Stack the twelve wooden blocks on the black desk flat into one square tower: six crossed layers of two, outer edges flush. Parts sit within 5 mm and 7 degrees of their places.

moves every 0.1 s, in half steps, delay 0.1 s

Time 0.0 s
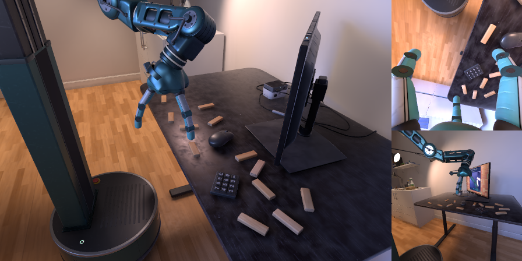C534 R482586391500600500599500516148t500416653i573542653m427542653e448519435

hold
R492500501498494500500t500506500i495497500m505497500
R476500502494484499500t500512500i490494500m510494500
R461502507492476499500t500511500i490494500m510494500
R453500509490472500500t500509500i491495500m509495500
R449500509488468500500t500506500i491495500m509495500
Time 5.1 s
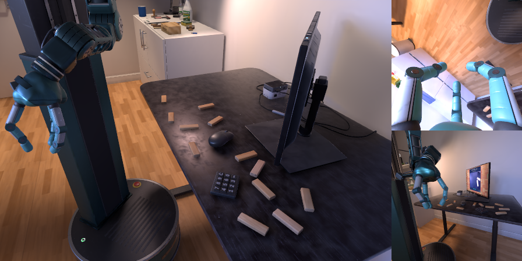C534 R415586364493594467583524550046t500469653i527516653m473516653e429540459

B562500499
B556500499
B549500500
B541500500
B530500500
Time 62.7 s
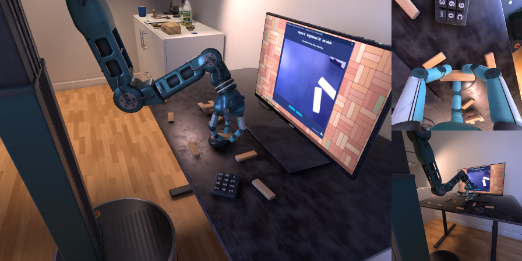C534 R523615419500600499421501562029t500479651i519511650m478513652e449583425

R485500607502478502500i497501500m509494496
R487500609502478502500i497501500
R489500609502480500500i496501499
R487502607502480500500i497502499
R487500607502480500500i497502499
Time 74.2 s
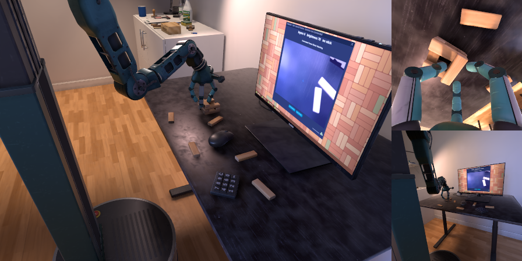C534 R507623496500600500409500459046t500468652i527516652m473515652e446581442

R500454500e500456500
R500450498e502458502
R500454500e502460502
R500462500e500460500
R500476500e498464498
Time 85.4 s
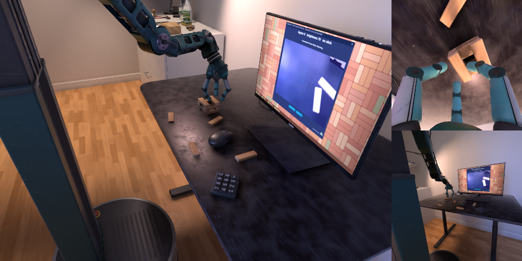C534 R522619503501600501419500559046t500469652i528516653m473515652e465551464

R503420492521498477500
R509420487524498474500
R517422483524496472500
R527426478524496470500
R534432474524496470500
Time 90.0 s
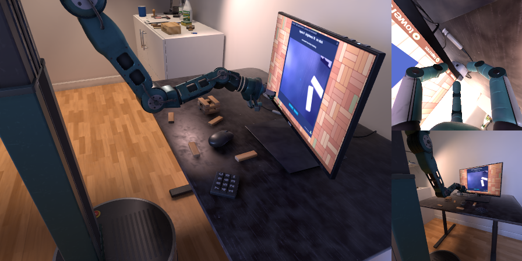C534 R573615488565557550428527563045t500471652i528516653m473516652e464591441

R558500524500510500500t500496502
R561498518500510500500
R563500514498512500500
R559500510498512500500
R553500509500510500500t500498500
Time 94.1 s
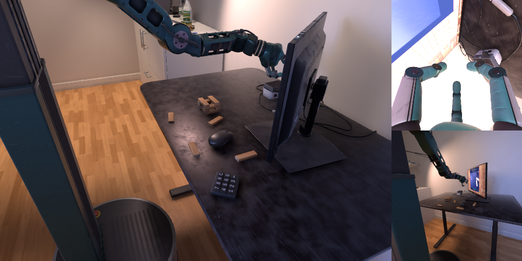C534 R591586497572557539438527574047t500468652i528516653m473516652e482546455

hold
hold
hold
hold
R483508481496504506500
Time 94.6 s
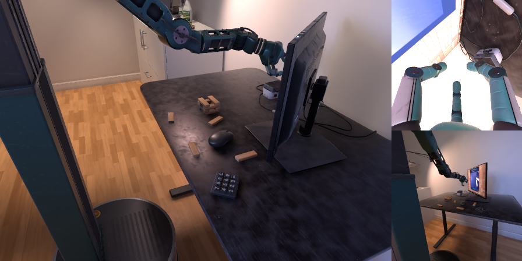C534 R591585497572557539438527574047t500468652i528516653m473516652e482544455

R461518460493506512500
R446528445491510519500
R440532436489512523500
R440534432488512525500
R441536430488512527500
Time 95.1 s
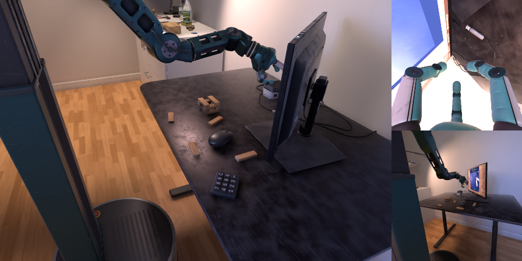C534 R578591484565570529441524577047t500468652i528516653m473516652e474553449

R445536425490512527500
R447536423490512527500
R447536423490512527500
R449536421490512527500
R453536419492514527500
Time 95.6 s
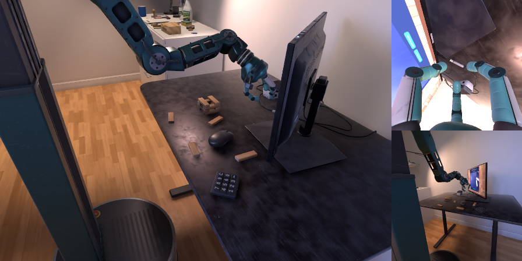C534 R563602463548587515444517581047t500468652i528516653m473516652e466559442

R457534421492514527500
R459536418494512528500
R461536416494512528500
R463536414494512526500
R467536414496512526500
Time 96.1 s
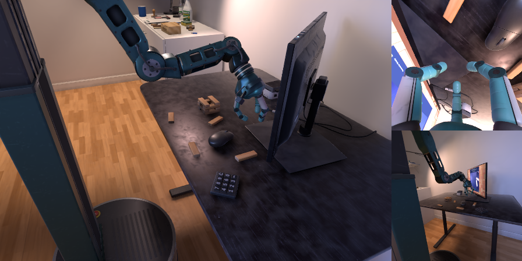C534 R550612440525597504451509587047t500468652i528516653m473516652e464562435

R469536414496512528500
R473532418496512526500
R478526429497510522500
R485520447499508516500
R492510472499504508500
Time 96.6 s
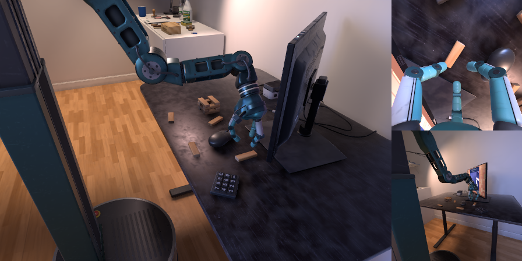C534 R542621419503600501459500591047t500468652i528516653m473516652e467561428

R498502492
hold
hold
hold
R500520500t500497500i502501500m497502500
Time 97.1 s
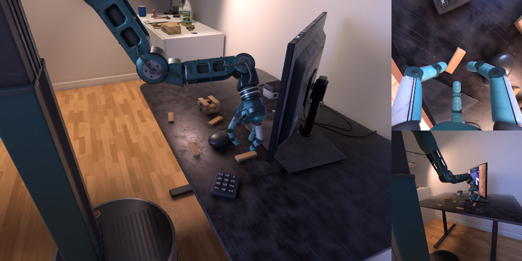C534 R541621417501600500460500592047t500468652i528516653m473516652e468561427

R500540500
R500546500
R500542500500500500500
R500532500
R500522500
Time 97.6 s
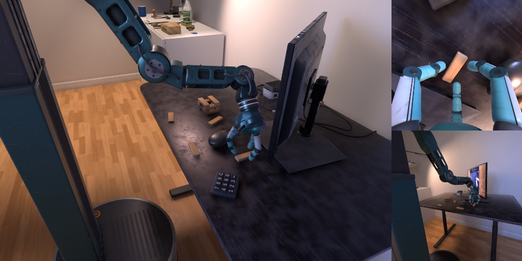C534 R541632417500600500460500592052t500465652i529517653m470517652e470560427

hold
hold
Rt500503500i498499500m502499500
Rt500508500i493496500m507496500
Rt500512500i490494500m510494500
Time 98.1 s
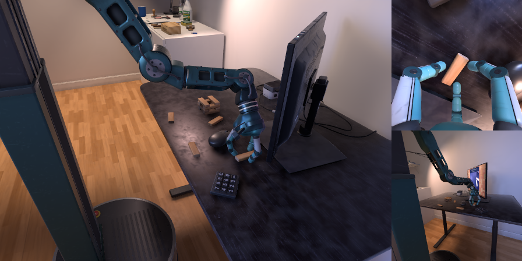C534 R541633416500600500460500592051t500467652i529517652m471517652e470559427

Rt500510500i490494500m510494500
R500504500t500503499i496498499m504498499
Rt500505497i493496497m507496497
R500500502t500506497
R498470502t500508498
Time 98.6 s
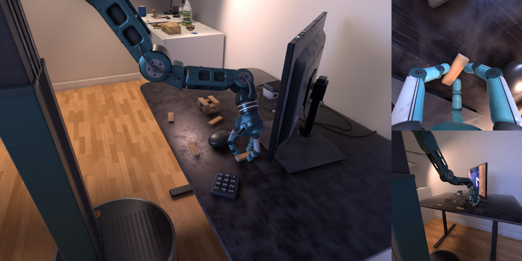C534 R541633416500600500460500592031t500475652i520512651m480511651e470559427

R496436506
R492416525i497498499m503498499
R485412545
R476428570i498497499m502497499
R471450588t500508497i498497499m502497499
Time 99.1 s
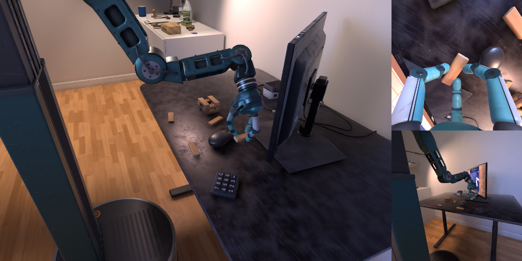C534 R539615424501600500460500592029t500475653i519511651m481511651e467561429

R466472600i498497499m502496499
R464488604i498496499m502496499
R465496606i498496499m502496499
R465498606i499496499m501496499
R465500606i499496499m501496499
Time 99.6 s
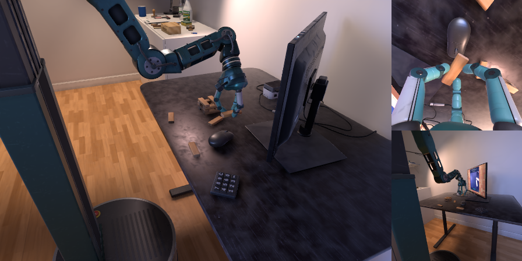C534 R530609451501600500460501592029t500475653i519511651m482511651e463561439

R466500604i499496499m501496499
R466498604i499495499m501495499
R464500604502498502500i499495499m501495499
R464500604i500495499m500495499
R465502606i500495499m500495499
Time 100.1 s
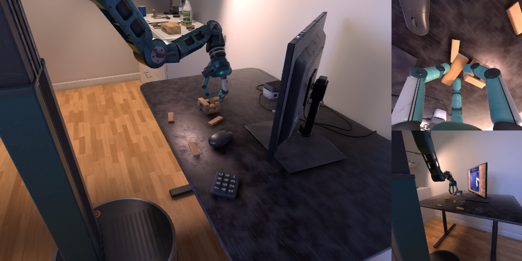C534 R520609480500600500459500591029t500475653i519511651m481511651e463558452

R466506604500500500500i500495499m500495499
R468510598i500495499m500495499
R475518578i500495499m500495499
R481524553t500509496i500495499m500495499
R490516527i500495499m500495499
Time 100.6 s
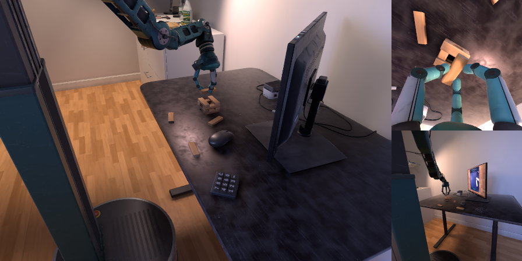C534 R512613505500600499459501591030t500475653i519511651m481511651e464548469

Ri500495499m500495499
Ri500495499m500495499
Ri500495499m500495499
R500504500i500495499m500495499
R500518500i500495499m500495499
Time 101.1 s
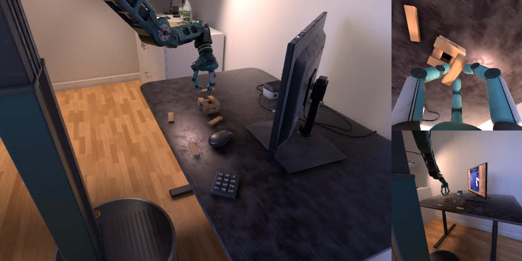C534 R511614507500600500459500591030t500475652i519511651m481511651e465546471

R500530500i500495499m500495499
R500530500i500495499m500495499
R502520500i500495499m500495499
R500510500i500495499m500495499
R500504500i500495499m500495499
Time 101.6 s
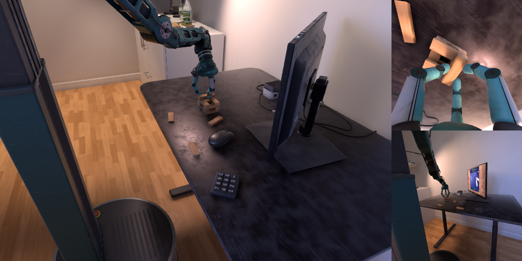C534 R511620507500600500459500591030t500475652i519511651m481511651e466544473

Ri500495499m500495499
Ri500495499m500495499
Rt500506498i500496500m500496500
Rt500502499i500499500m500499500
Rt500499500i501500500m499500500
Rt500499500i501501500m499501500
Rt500499500i502501500m498501500
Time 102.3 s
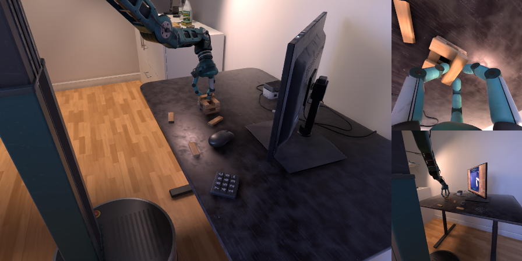C534 R511621507500600500459500591032t500473653i520511651m481511651e466544473

Rt500498500i503502500m497501500
Rt500496500i505503500m495503500
Rm494503501
Ri504502501
Rm497502501
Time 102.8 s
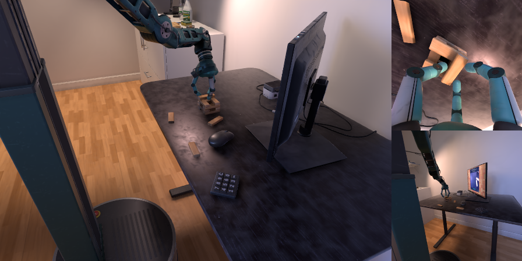C534 R511621507500600500459500591043t500469653i525514651m475514652e466544473

R500496500
R502476496500496500500
R503460490500492500500
R505466482500482500500
R506480474500470500500
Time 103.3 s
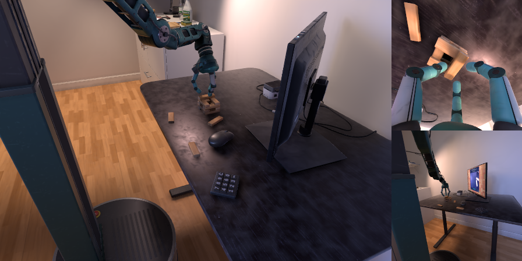C534 R512615506500600500455500589045t500469653i526515652m473515653e464547470

R508488469500464500500
R510492467500464500500
R510496467500464500500
R508498467500464500500
R508498467500466500500
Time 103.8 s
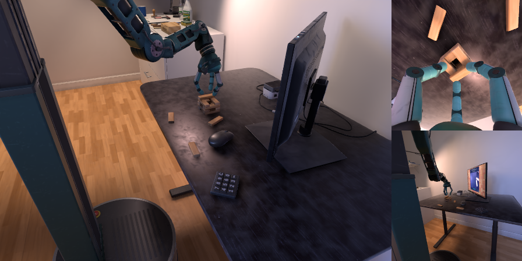C534 R514612498500600500428500570045t500469653i526515652m473515653e459556460

R510498469500466500500
R510500469500466498500
R508500469500464498500
R508500467500464500500
R510500467500464500500
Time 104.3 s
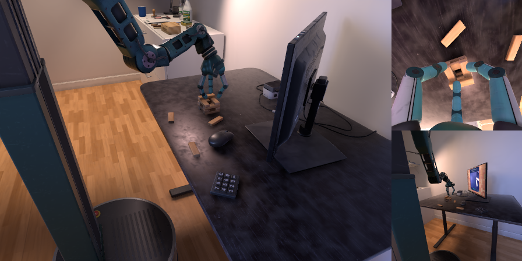C534 R516612489500600500409500542045t500469653i526515652m473515653e455562450

R510502467500466500500
R508502467500466500500
R508502469500466500500
R510504469500464498500
R510506469500464498500
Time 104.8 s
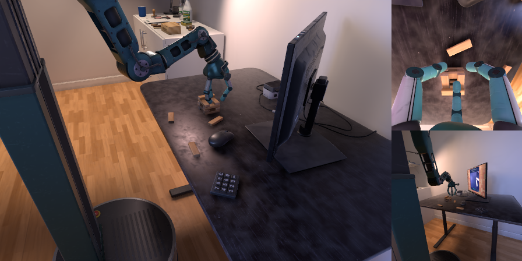C534 R519612480500600500400500510045t500469653i526515652m473515653e451565442

R508506467500466500500
R508508469500466500500
R508514473500466500500
R505514482500472500500
R503514490500480500500
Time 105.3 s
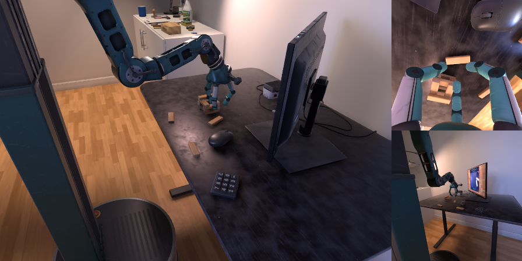C534 R521615472500600500403500477045t500469653i526515652m473515653e448567435

R502510494500490500500
hold
hold
hold
R498526500t500497500i503502500m497502500
R498554500
